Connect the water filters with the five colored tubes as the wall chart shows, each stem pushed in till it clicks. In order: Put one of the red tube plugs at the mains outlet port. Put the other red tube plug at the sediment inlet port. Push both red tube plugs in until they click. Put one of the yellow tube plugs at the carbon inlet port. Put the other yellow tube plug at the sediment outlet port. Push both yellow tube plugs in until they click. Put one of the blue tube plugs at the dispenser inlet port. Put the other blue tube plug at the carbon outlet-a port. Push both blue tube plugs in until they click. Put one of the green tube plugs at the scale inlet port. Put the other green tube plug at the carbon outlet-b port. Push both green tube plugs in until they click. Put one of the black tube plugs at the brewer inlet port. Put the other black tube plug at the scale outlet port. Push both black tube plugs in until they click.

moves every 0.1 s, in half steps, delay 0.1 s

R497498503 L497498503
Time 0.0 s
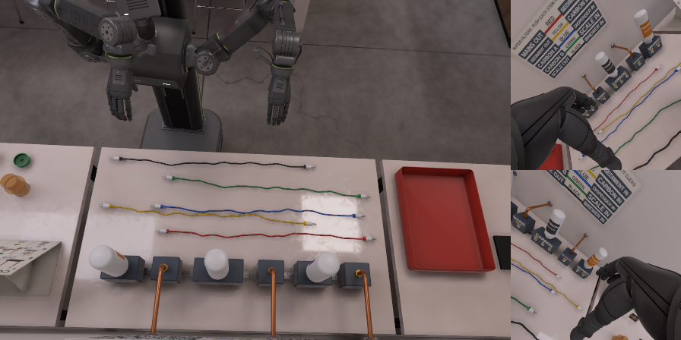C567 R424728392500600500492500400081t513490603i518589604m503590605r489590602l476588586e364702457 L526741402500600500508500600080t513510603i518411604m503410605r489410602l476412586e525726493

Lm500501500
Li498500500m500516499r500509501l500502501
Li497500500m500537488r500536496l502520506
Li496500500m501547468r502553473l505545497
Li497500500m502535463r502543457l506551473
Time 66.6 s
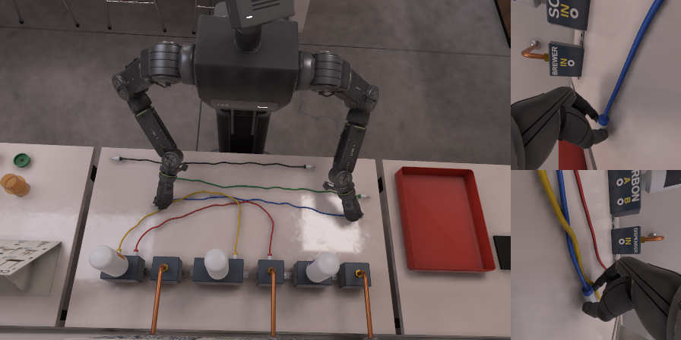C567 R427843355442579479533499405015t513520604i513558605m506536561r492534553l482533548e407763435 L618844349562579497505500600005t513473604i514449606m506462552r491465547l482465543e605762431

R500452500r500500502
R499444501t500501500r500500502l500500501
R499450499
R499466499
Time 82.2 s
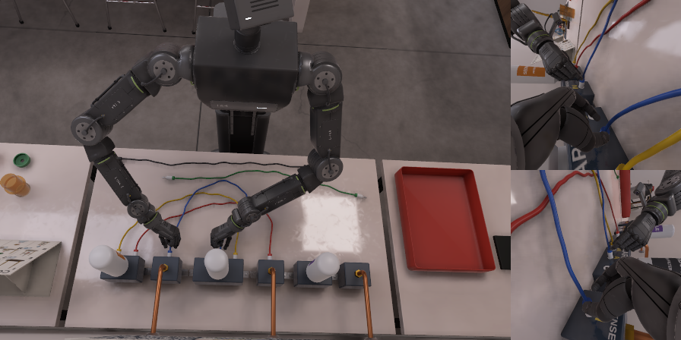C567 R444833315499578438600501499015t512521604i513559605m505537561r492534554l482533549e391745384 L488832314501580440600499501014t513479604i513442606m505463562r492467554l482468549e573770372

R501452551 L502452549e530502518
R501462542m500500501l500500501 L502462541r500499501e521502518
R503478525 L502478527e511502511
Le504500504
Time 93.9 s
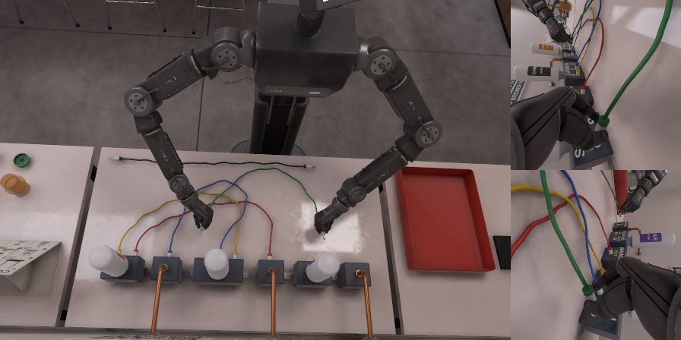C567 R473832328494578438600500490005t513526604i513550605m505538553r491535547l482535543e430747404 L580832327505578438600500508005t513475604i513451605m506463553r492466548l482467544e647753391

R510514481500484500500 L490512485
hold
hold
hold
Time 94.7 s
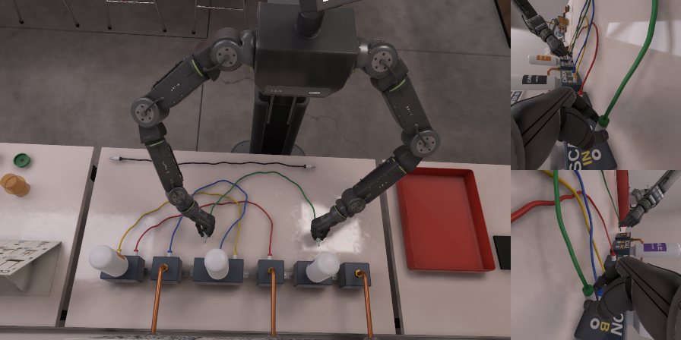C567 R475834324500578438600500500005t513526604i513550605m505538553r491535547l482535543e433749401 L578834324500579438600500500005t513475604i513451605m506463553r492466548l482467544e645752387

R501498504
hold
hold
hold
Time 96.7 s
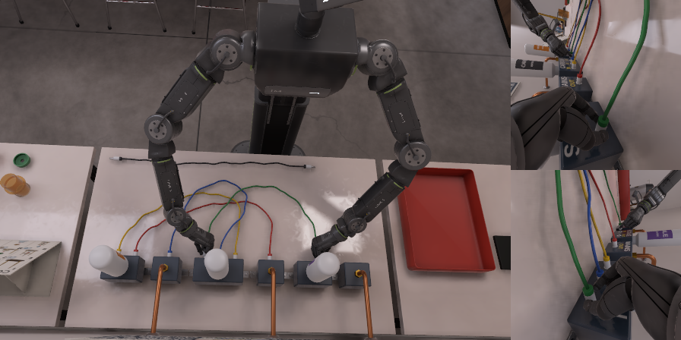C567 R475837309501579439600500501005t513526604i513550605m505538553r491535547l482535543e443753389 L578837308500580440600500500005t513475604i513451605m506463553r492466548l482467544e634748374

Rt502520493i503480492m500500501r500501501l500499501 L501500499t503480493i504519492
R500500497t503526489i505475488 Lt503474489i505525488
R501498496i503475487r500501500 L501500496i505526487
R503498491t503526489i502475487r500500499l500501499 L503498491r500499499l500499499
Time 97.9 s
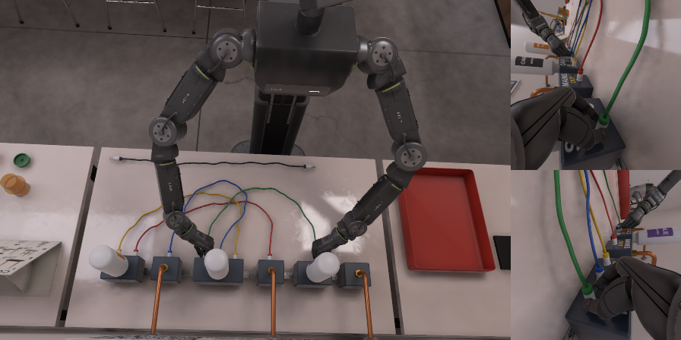C567 R475837306501579439600500501004t514527604i514549605m505538553r492536547l481535543e447754386 L578837305500580440600500500003t515473604i514451606m506463553r492464547l482465543e631748371

Rt500520492i503481491 Lt500481493i503521491
R499500496t500507498i501493498 L503500494t500493498i501507498
R500500500t500499500i500501500 L501500499t500501500i500499500
R499500504t500499500i500501500 L503500503t500501500i500499500
R500500508t500498500i500501500 L502502507t500502500i500499500
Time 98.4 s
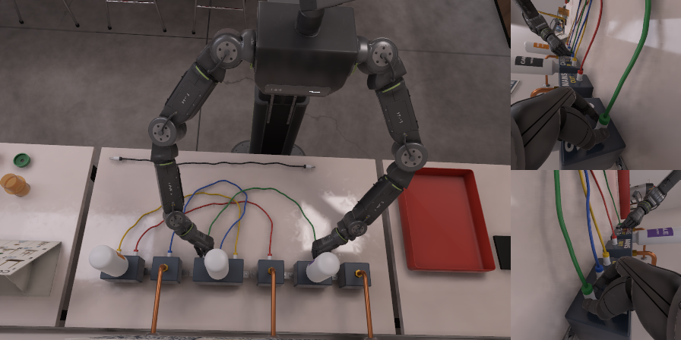C567 R475837306501579439600500501007t515525604i514550606m505538553r492536547l481535543e446753386 L578837305501580440600500501006t515474604i514448606m506463553r492464547l482465543e632748371

R500500520t500498500i500502500 L500500520t500502500i500499500
R502498533t500496500i500505500m500500501r500499501l500500501 L500500531t499504500i499495499m500500501r500501501l500501501
R501500542t499497500i499505499m500500502l501498502 L499498541m500501505
R502500544t499499500i499503500m500498506r500498505l500499503 L499500544t498501500i499497499m500500505r500502505l501502504
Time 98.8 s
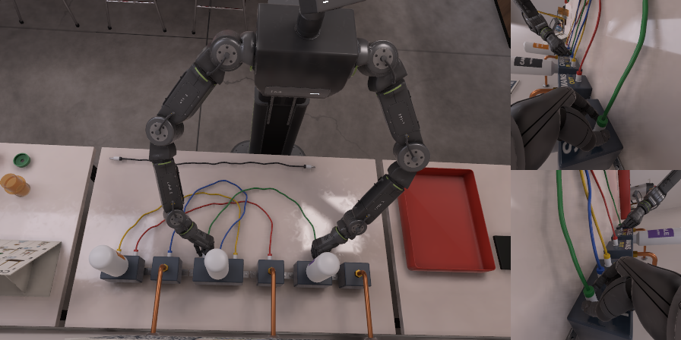C567 R475837309500579439600500501012t515522604i514554606m505538553r492536547l481535543e443753390 L578837308501580440600500501010t515477604i514445606m506463554r492465547l481465543e635749375

R502500533t498501500i499501500m500498506r500499504l500499503 L500500531m500500505r500501504l500501503
Rm500499506l500499502 L500500517m500500502l501501505
Rr500500502l501500502 Lm500500502r500500502
Rl501499503 Lm499500502l500500503
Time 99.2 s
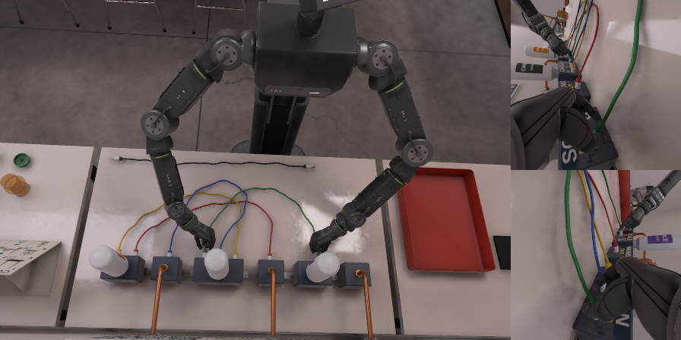C567 R475837314501579438600500501012t513522604i513556606m505536560r492534552l481533546e440752393 L578837313501580440600500501011t513477604i513443605m506463559r492466552l482467548e637750377

Rm500500502r500500502 Lr500500502
Rr500500502l500499502 Lm500500502l500500501
Lr500500502
R500498503m500501500r500500502l500500501 L500500503
L500500503
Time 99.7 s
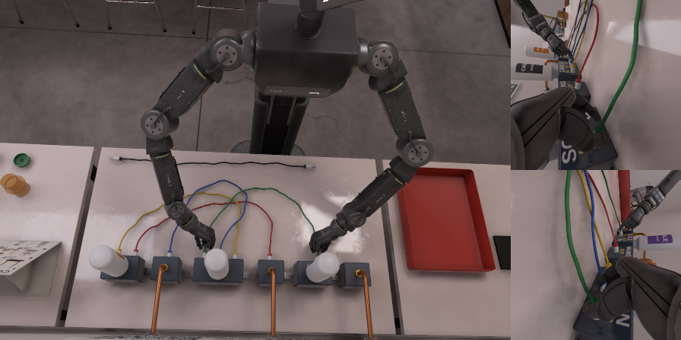C567 R475838314501579439600500501012t513522604i513556606m506536562r492534555l482533550e440752393 L578837313501580440600500501011t513477604i513443605m506464562r492466555l482467550e637750377

hold
R500498503
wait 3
Rt500505500i500494500 Lt500497500i500504500
R500498500 Li501509500
Ri500494500 L500498500t500497500i500504500
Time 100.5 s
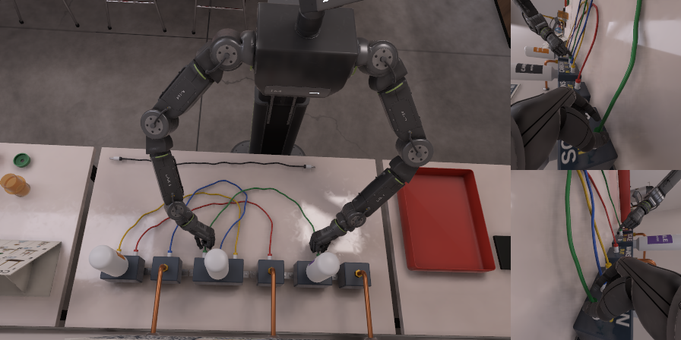C567 R475838314501579439600500501006t513526604i513552606m506537562r492534556l482533550e440752393 L578837313501580440600500501007t513475604i513447605m506464562r492466555l482467550e637750377

Rt500504500i501496500 L500498497t499497500i500504500
R501500501t500504500 L500498492i500503500
Rt501507498i502491497r500500499 L500498486t499497500
R501498499t500501500i500499500r500499500 L501498482t500497500
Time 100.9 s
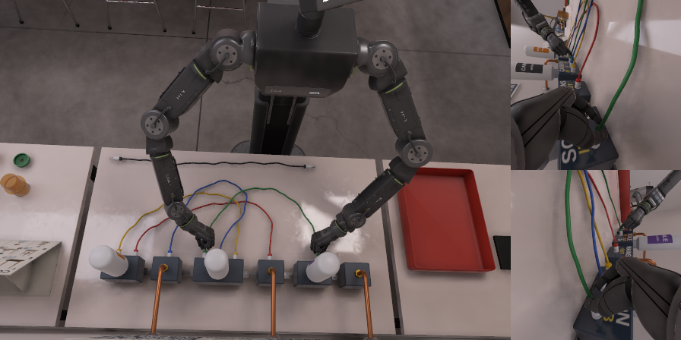C567 R475838314501579439600500501000t513530604i514547605m506537562r492534556l482533550e440753393 L578837312501580440600500501002t512472604i513452605m506463562r492466555l482467550e636750376

Rt500501500 L500498480t500500501
R501498493t500503499i500497499 L501498479t499494498i501507497m500500499l500500499
R501500484t501510497i502490496m500500498r500500498l501501498 L501500479t496493498i501509497r500500499
R501500479t501511496i502488495m500500497 Lt496490497m500500498r500500498l500500498
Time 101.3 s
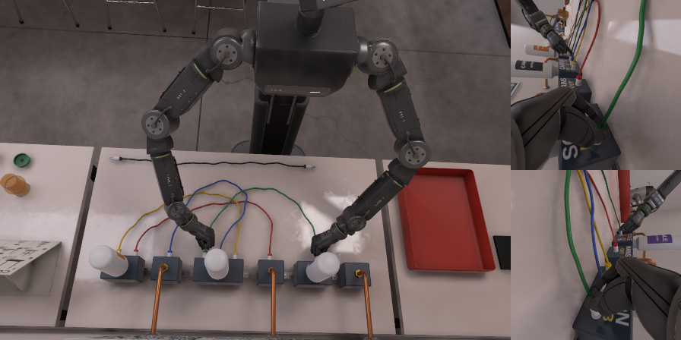C567 R475838313501579439600500501000t514531604i514546605m506537562r492533555l482533550e441753392 L578837309500580440600500501004t515475605i513451605m506463561r492466555l482467549e634749374

R501498476t500510497i501490496r500500497l501500498 L501500493t497488496i502510497m500500498
R501498476t500511496i501488495m500500497l500500498 L501500504t497487496i502511496m500500498r500500498l500500498
R501498473t500513496i502487495r500500498l500500498 L502500513t497486495i502513495m500500498
Rt501514495i503486494m500500497r500500498l500500498 L500502514
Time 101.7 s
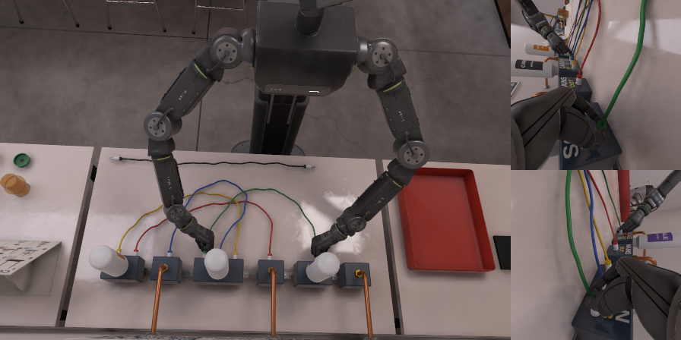C567 R475838311501579439600500501000t514531604i514546605m506537558r492533552l482533547e443753390 L578837309501580440600500501004t513474605i513451605m506463559r492466552l482467547e634749374

Rr500500498l500500498 L500502514t500484495i503515494m500500498r500499498l501499498
R500498494m500500497r500500498 Lt502483494i503517493m500500498
R501500504t499515494i499485493r500500498l500501498 Lt503482494i503518493m500500498
R502500507m500500498r500501498 L499500504t503481493i503519492r499500499l500500499
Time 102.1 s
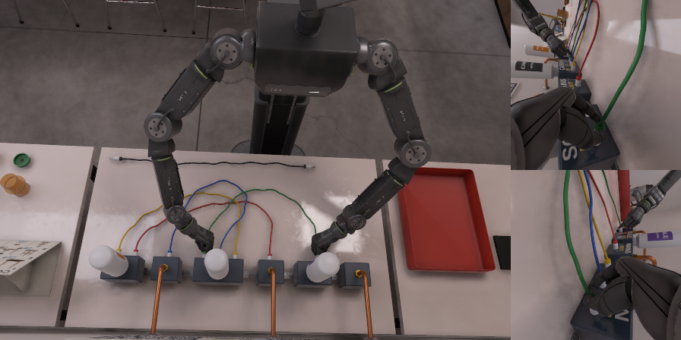C567 R475837311501579439600500501000t516531604i518546605m506537555r492533550l482534545e442753390 L578837311501580440600500501004t511473604i513451605m506463557r492465550l482466545e635749376

R503500508m500501498 Li504520491
Rl500501499 Lt503479492m500500498r500499498
Rt500515495r500501499 Lt503482493i504518492l500499499
R501498501t500514495i501486494 Lt503479492i504520491m500500498r500499498
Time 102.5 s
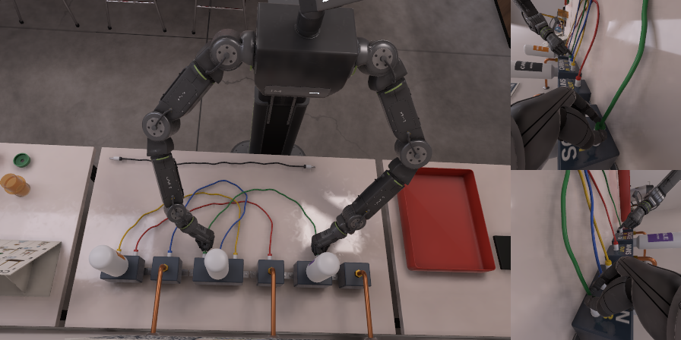C567 R475838312501579439600500501000t515531604i516546605m506538553r492534548l482535543e442753391 L578837311501580440600500501003t511473604i513451605m506463555r492464549l482466545e636749376

Lt504477491i505522489m500499498l500499499
Rt499513496i499487495r499501499 Lt504475490i505524488l500500499
Rt498512496i497488495 Lt504474489i505525487l500500499
Rt498511496i498489495 L500498506t503480493i504518492
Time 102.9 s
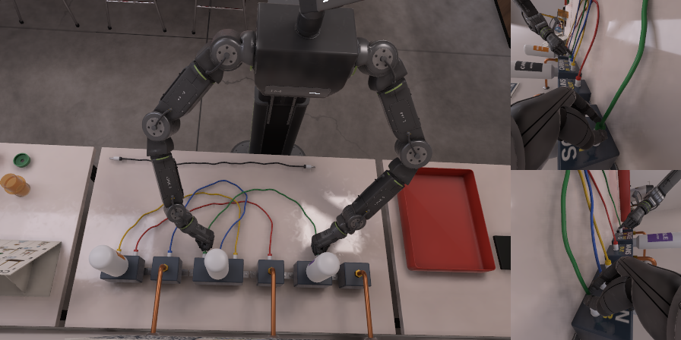C567 R475838312501579439600500501000t514531604i514546605m506538553r491535547l482535543e441753391 L578838311501580440600500501004t511473604i513452605m506462553r492464548l482465543e636749376

R501498504t500506498i501494498m500500502r500500501l500500501 L500498508t501494498i501505498
R503498508t500497500i500504500m500499506r500499503l500499503 L502498513t500501500i500499500l500500501
R502498513t499492500i499509500r500499507l500499504 L502498516t500501500i500499500
R502498513t499491500i498510500r500499506l501498505 L502498516t501502500i500499500
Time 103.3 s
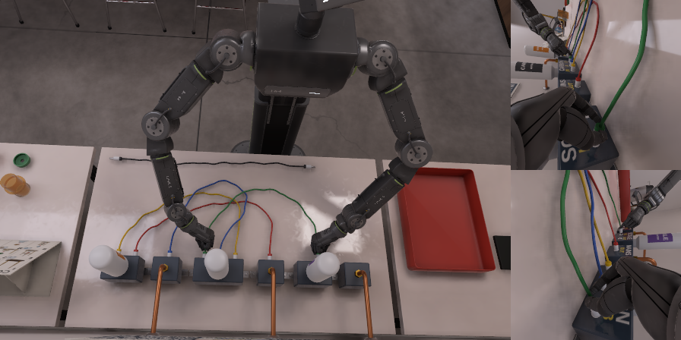C567 R475838313501579439600500501003t513528604i514549605m506537558r491534551l482534546e441753392 L578837312501580440600500501007t511475604i513449606m506462553r492464548l481465544e637750377

R500498511t500493500i499507500m500500502 Lt501502500i500498500
R500498506t500497500m500500502r500500502 Lt501504500i500495500m500500502r500500501l500500501
Rl500500501 Lt501502500m500503504l500500502
Rm500500502r500500501l500500501 Lm500501503r500502505l501502504
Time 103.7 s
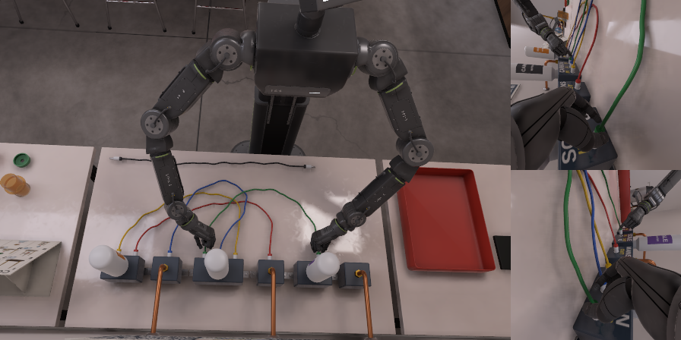C567 R475838314501579439600500501012t513522604i513556605m506537560r491534555l482533549e440752393 L578837313501580440600500501011t512478604i513446606m506463555r492464549l481465545e637750378

Lm500502504r500501504l501501503
Rt500503500i500498500m500500502 Lt501496500i500504500m499499506r500501506l501501504
R501498501t500507500i500496500 Lt500495500i500506500
Rt500504500 L500500500t500495500i500506500
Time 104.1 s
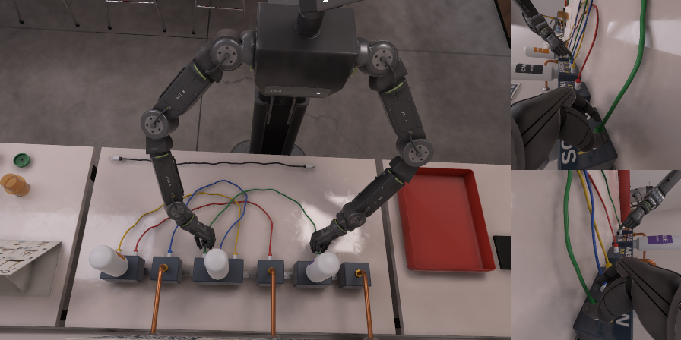C567 R475838314501579439600500501009t513524604i513555605m506537562r491534555l482533550e440752393 L578837313501580440600500501007t513475604i513448606m505464561r492466555l482467549e637750378

Rt500503500i500496500 L500500497t500496500i500505500m500500501
R500500500t500503500i500496500 L500498494t500496500
Ri500496500 L501498490t500496499i501506498
R500498500t500503500i500497500 L501498482t500494498i502508497m500500498r500500498l500500499
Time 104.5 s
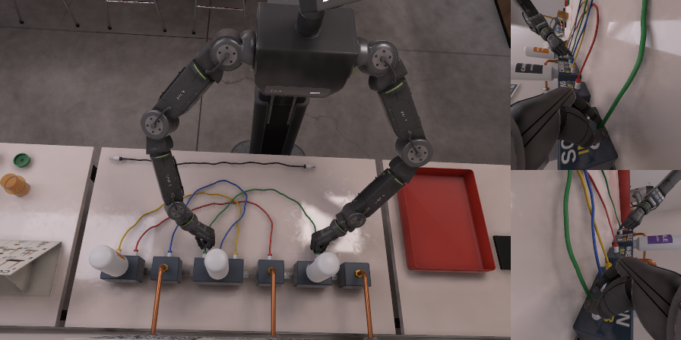C567 R475838314501579439600500501002t513529604i513550605m506537562r491534555l482533550e441753393 L578837313500580440600500501002t514472605i513452606m505464562r492466556l482467550e637750377

R501498499t501504499i501495499 L501498476t499492498i501510497l500500498
R501498496t502515495i503485494m500500498r500500498l500500498 L501498473t500492498i501507498m500500497r500500497
R501500490t500502499i500498499m499500500r501500500l501500500 L501498473t498492498i500507498l500500498
R501500482t500510496i501490496m500500499r500500499l500500499 L502500472i501508497
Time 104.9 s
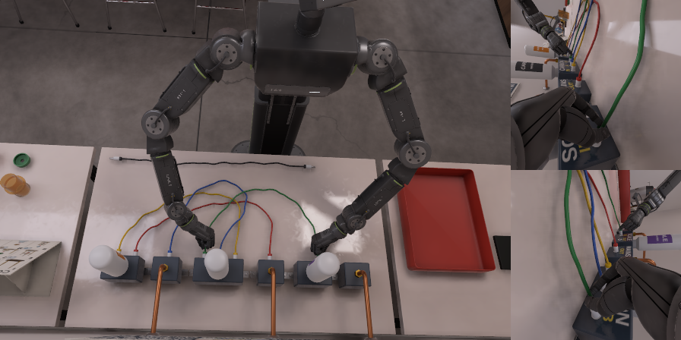C567 R475837313501579438600500501000t514531604i514546605m505537561r492534554l482533549e441753392 L578837310500580440600500501002t519473605i514453606m505463559r492466553l482467548e635749374

R501500476t502518493i503482492m500500497r500500498l500500498 Lt495490497i501510496m500500498r500500499
R502498472t503524489i505477488m500500497l500500498 L503502483t493489497i502511496r500499498l500499499
R500500469t503526487i505476486m500500497r500500498l501501498 L501504496t493488496i502512495m500500498l501499498
R500500469t503525488i505477487m500500497r500500498l501501498 L503504506t493486496i502514495m500500498r500499498
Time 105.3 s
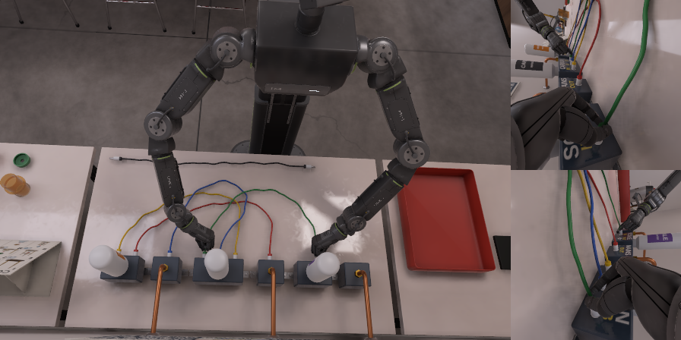C567 R475838312501579439600500501000t513531603i514546604m505537559r492534553l482533547e443753390 L578837310501580440600500501001t521472604i513453605m505463557r492465551l482466546e634749374

Rt502524489i504478488r500500498 L502504510t494485495i503515494m500500498r500499498l500500498
R498496479t502522490i504478489m500500497r500500498l500500498 L503502508
R498494490t501521491i503479490r500500498l500500498 L502502507t497485494i503517493m500500498r500499498
R499494501t501520492i503480491m500500498r500500498 L501502501t497490497i500510496l500499499
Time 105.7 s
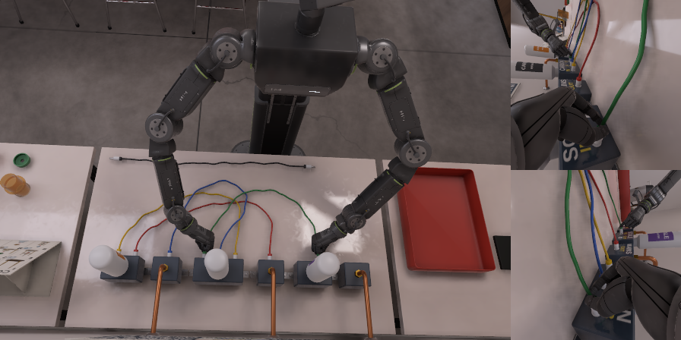C567 R475838311501579439600500501000t514532603i515546605m505537555r492534550l482534545e443753390 L578837311501580439600500501000t517470604i516456605m505463555r492464549l482466544e635749375

R499496504t501519492i503481491m500500498r500501498 Lt497492498i499508497m500499498r500500498
R499496504t501518493i502482492l500501499 Lt497494498i500506498
Rt501515494i502485493m500501499r500501499 Lt498495498i501505498r499500500
Rt501513496i502487495m500501499r500501499 Lt498496499i501505499m500500501r500500502l501501501
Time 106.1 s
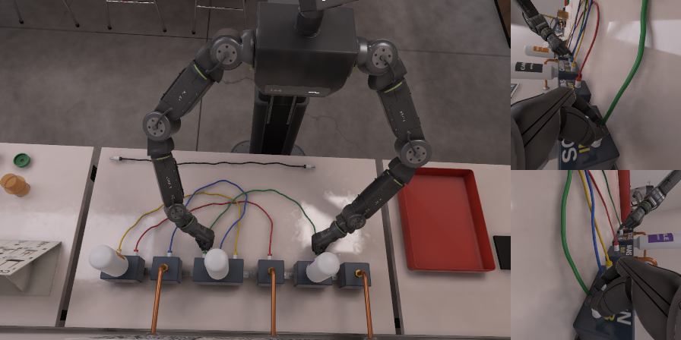C567 R475838312501579439600500501000t516531604i519546605m505537553r492535548l482535543e442753391 L578837311501580440600500501000t515470604i514455605m505462553r492464547l482465543e636749376

R503496497t498512496i497489495 Lt498496499i501504499m500501502r500501502
Rt496511496i494491496 Lt498497499i500503499m500501503r500501502l501501502
Rt498510497r499501499 Lt498497499m500501503r500501502l500501502
Rt500508498i500492497 Lt498498500i500502500m500500503r500501503l500501502
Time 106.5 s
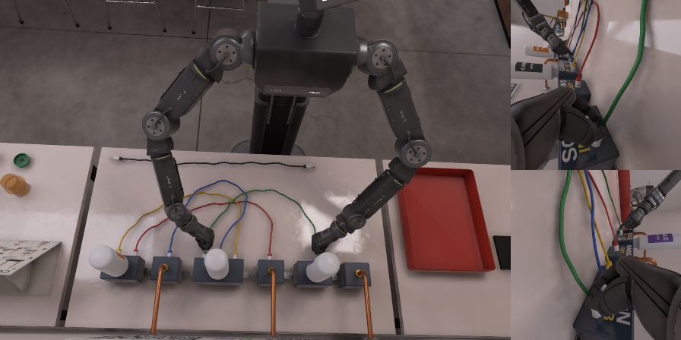C567 R475838313501579439600500501000t514531604i515546605m505538553r492536547l482535543e441753391 L578837311501580440600500501000t515470604i514455605m505463556r492465550l482466545e636749376

R501498499t500507498i500493497m500500501 Li500501500m500500503l500500502
R501498504t499501499i499499499m500499504r500499503l500500501 Lr500500502
R502496507t499494500i498506500m500497505r501497505l501499505 Lt498497499i500502499m500500502r500500502l500500502
R502496507t499491500i498509500m500499507r500498507l501498506
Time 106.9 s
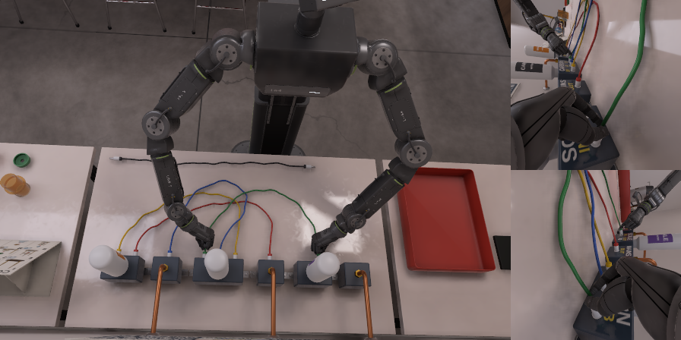C567 R475838313501579439600500501000t513530604i514548605m506537556r492534550l482534545e441753392 L578837311501580440600500501000t515470605i514455606m505463559r492466553l482467548e636749376

R500498506t499491501i499509501 Lm500500501
R500500506t500495501m500501504 Lm500500501
Rt500499500i500502500r500500502l500500501
Lr500500501
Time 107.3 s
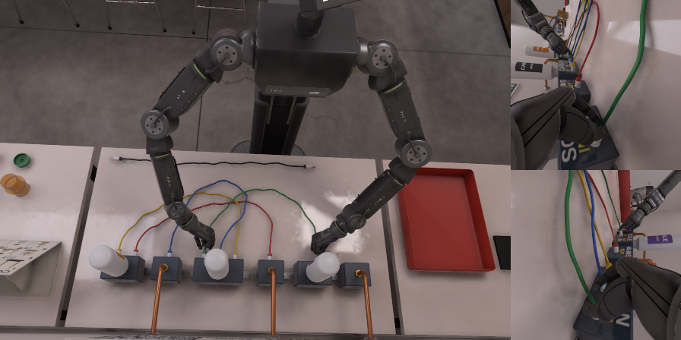C567 R475838314501579439600500501012t512522604i513556605m506537562r491533555l482533550e440753393 L578837311501580440600500501000t515470605i514455606m505463561r492466554l482467549e636749376

R501498501
hold
Rt500505500i500496500
R500498500t500504500
R501498499t500504500i500495500
R501498496t500503500i500495500
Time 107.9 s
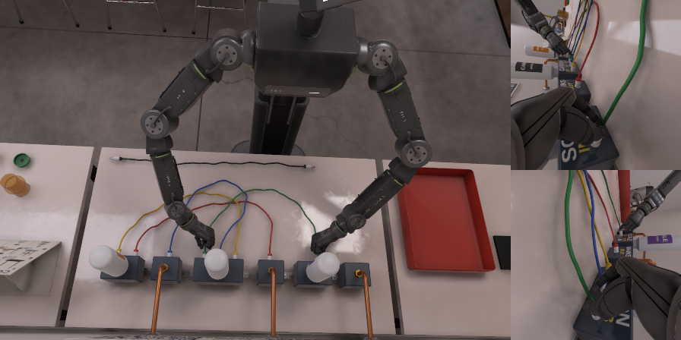C567 R475837314501579439600500501006t513527604i513552605m506537562r492533556l482533550e440752393 L578837311501580440600500501000t515470605i514455606m505463561r492466555l482467549e636749376

R501500493t500503500i501495500
R501498487t500503500
R501498482t500506498i501493497r500500499
R501498476t500500501i499500500r500501500
